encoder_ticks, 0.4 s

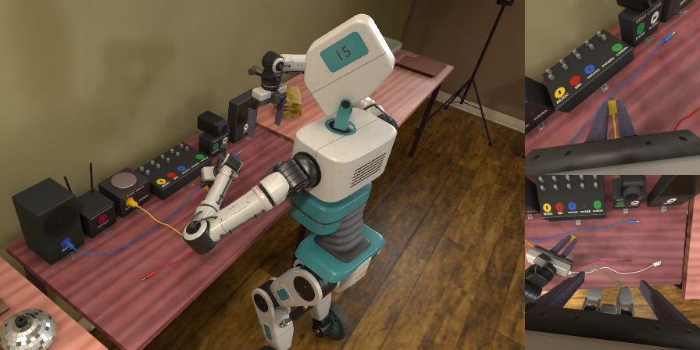R joints 112 8 -80 90 -68 102 -93, 372 26 297, 0 0 -100, 0 -100 0, 128. L joints 24 58 -40 136 32 -79 37, 452 228 64, 61 -8 -79, -33 -93 -16, 18. Torso joints 322. Base. Camera -583 1074 1180, 52 -59 -61, -68 -72 11
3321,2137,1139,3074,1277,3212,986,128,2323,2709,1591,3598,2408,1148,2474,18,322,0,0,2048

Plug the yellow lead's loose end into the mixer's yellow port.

3321,2137,1139,3074,1277,3211,986,128,2545,2596,1534,3476,2524,919,2286,0,322,0,0,2048
